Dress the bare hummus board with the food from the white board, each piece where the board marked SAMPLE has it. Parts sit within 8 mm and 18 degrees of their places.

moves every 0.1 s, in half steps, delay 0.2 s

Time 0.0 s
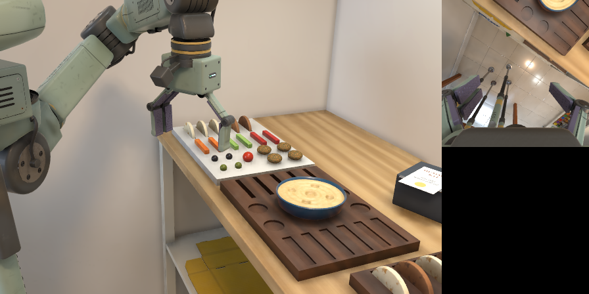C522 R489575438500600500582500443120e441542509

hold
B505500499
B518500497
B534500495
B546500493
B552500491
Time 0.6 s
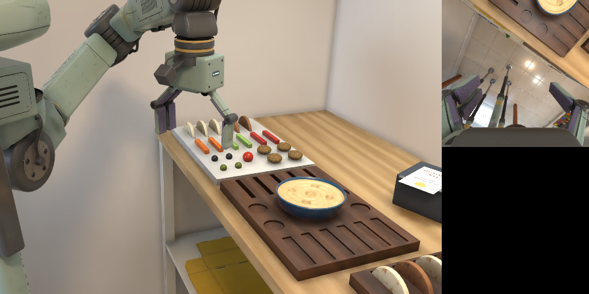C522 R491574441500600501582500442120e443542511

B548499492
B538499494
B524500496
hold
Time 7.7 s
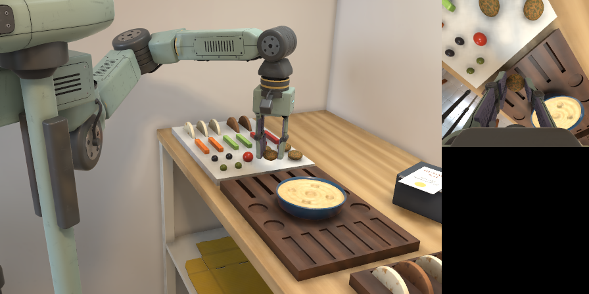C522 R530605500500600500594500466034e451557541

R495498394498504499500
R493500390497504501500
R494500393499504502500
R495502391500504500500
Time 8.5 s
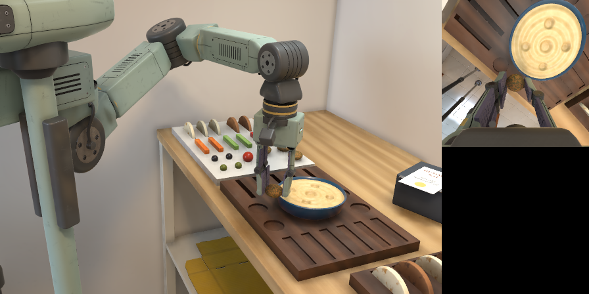C522 R528607455500600501592500461034e474550528

R501532491500502500500
R500518500500502500500
hold
hold
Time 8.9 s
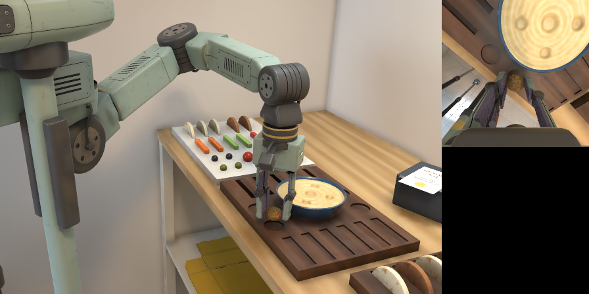C522 R528614451500600501592500460034e478552527

hold
R502510501
R502518501
R501518498
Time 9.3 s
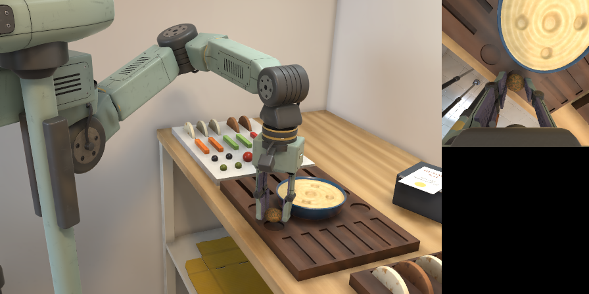C522 R528615452500600500592500461034e478553527

R501514498
R500508500
R499504502500500500509
hold
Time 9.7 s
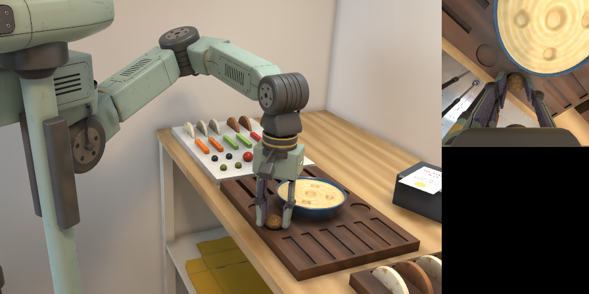C522 R528618451500600500592500460034e478554527

hold
hold
hold
hold
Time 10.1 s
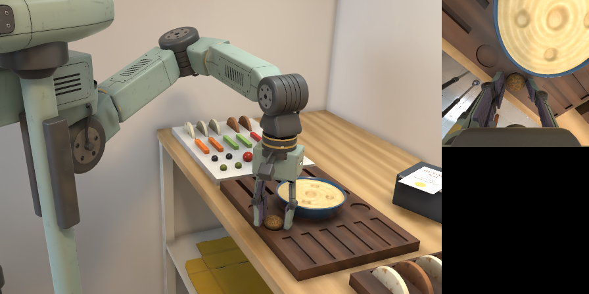C522 R528618452500600500592500460043e478554527

R500484500
R500464500
R501436503
R502416508
R501410529500502500500
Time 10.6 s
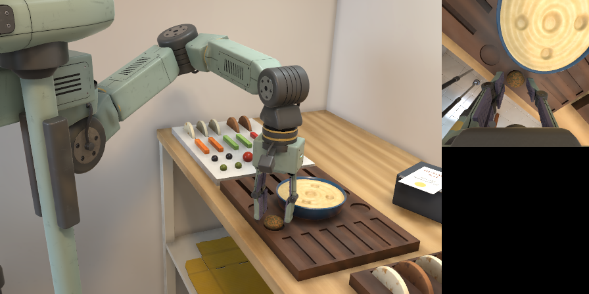C522 R528611452500600500592500461043e477551527

R501418552500504500503
R503446579500506500500
R504476596500508500500
R504494608499508502500
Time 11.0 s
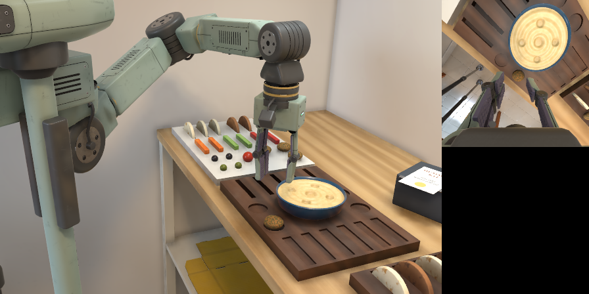C522 R528595460501600500591499459045e472547528

R504500608502508501500
R503502610502510501500
R503502605502510501500
R504502608500508500500
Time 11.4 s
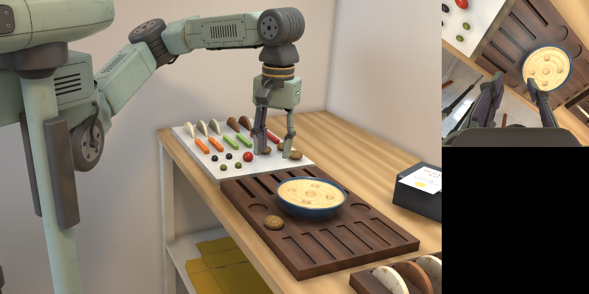C522 R529593482500600500588500453046e460551536

R505500606501508498500e454500514
R504500608503508499500e454482507
R503502605503508499500e464492506
R503512605502508501500e473512509
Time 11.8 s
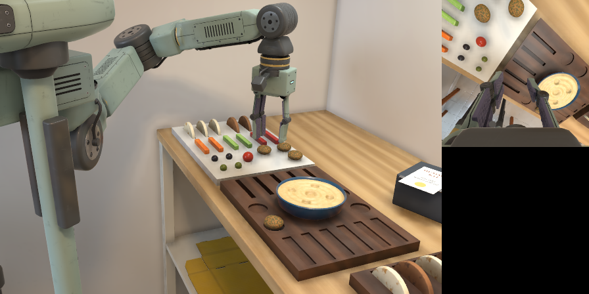C522 R530593509500600500584500446046e448554541

R502522603500508500500
R503534601501508498500
R503546594503508499500
R503558575503506499500
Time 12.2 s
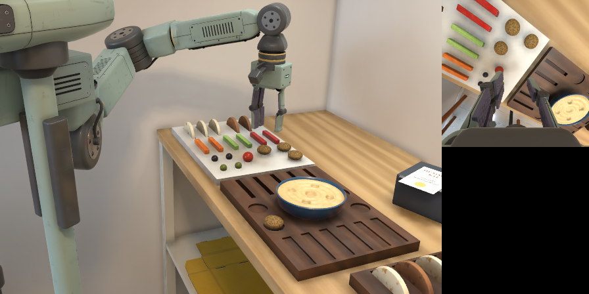C522 R530598531500600499581499441046e443558543

R502562553502504501500
R503552530
R503536511501502498500
R501518503
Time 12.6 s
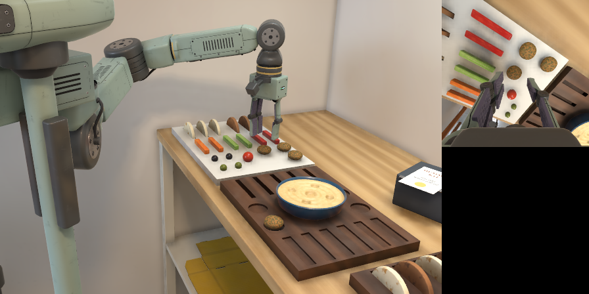C522 R531610543499600500579500439046e442565545

hold
hold
hold
hold
R499512497
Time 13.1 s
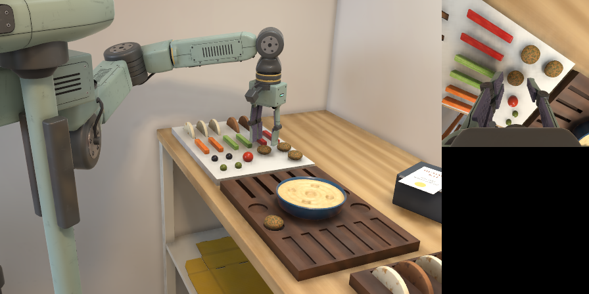C522 R531612544500600500579500438046e441566545

R499524497
R498528499
R500522500
R500514500
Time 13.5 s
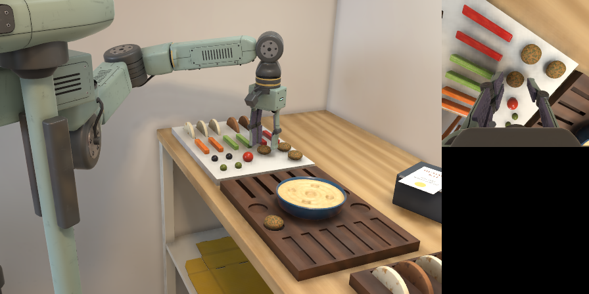C522 R530616543500600500579500438046e441568546

R500508500
hold
hold
R500500500500500500486
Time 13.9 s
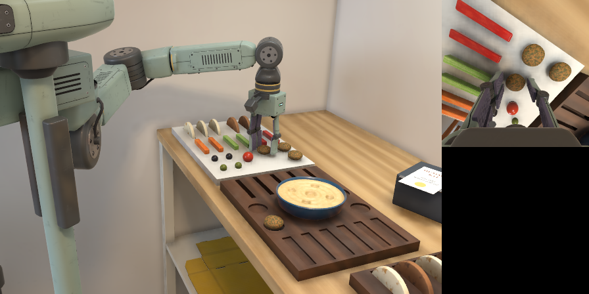C522 R530618544500600500579500438046e441569546

hold
hold
hold
hold
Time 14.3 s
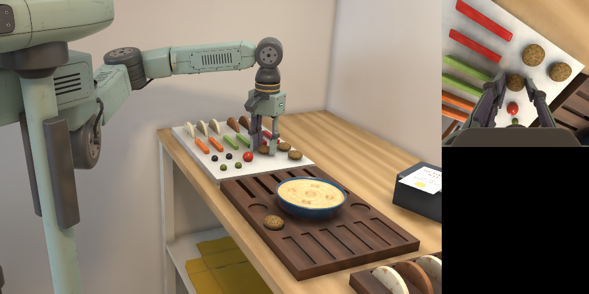C522 R530618544500600500579500438035e441569546

hold
R500484500
R500468493
R495456466
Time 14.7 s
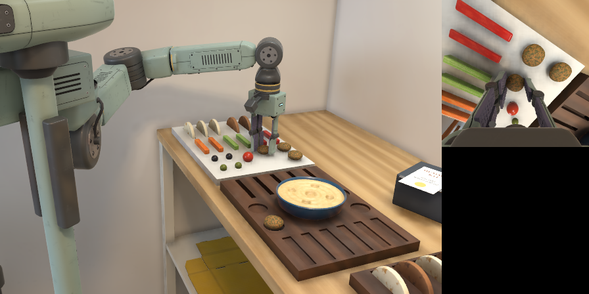C522 R530617544500600500579500438034e441569546

R492454436
R490464414
R488478401
R487488396
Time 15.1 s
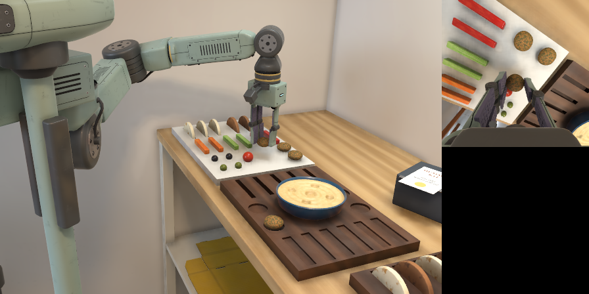C522 R529608531501600500579500438034e441564545

R486492393
R487496396
R487500396
R488504394
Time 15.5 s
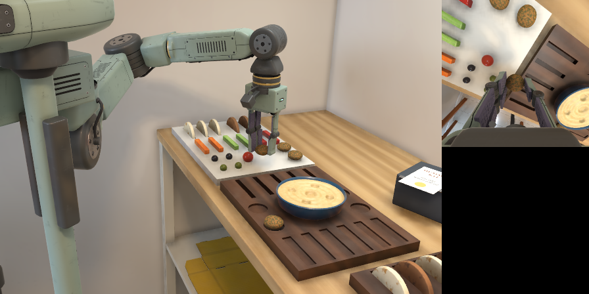C522 R526606509501600501579500438034e444560544

R488504394
R489508397
R487514396
R489522408
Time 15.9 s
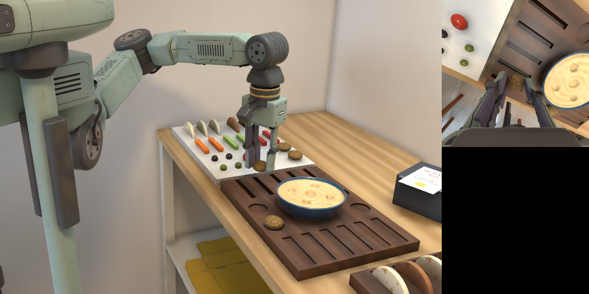C522 R523607486501600501579500438034e452557541

R492526422
R493526446
R496522472
R498514492
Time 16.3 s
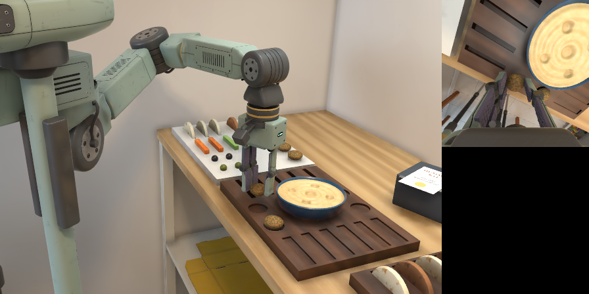C522 R521612470500600501579500438034e460556538

hold
hold
hold
R502510501
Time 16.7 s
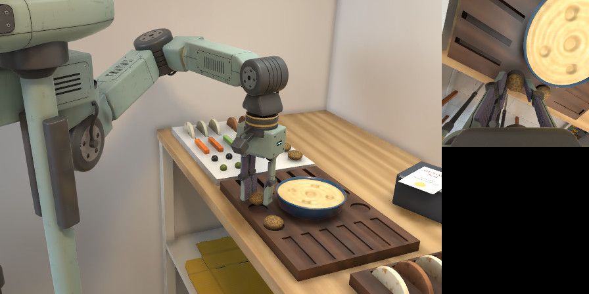C522 R521614468500600500579500438034e462557537

R503518499
R501520498
R500514500
R499508502
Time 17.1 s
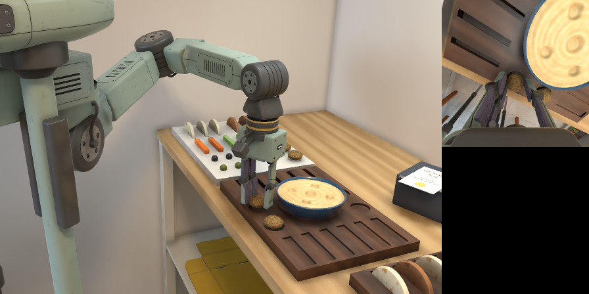C522 R521617468500600500579500438034e463558537

R500504500500500500509
hold
R500500500
hold
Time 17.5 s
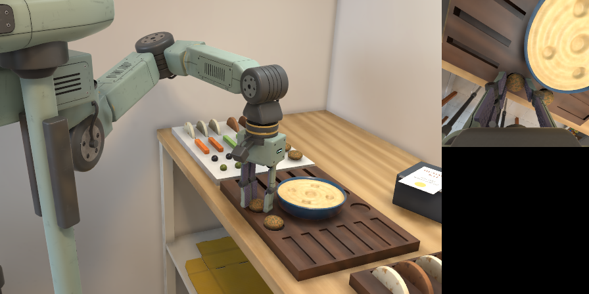C522 R521619468500600500579500438040e463559537

hold
hold
R500484500
R500462500
R502432504
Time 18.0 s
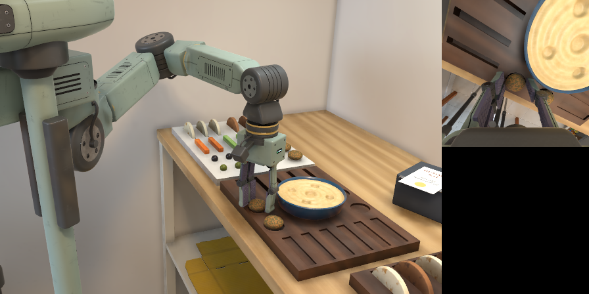C522 R521618468500600500579500438043e463558537

R503412511
R509408531500498500500
R517418555500496500503
R525448581499494502500
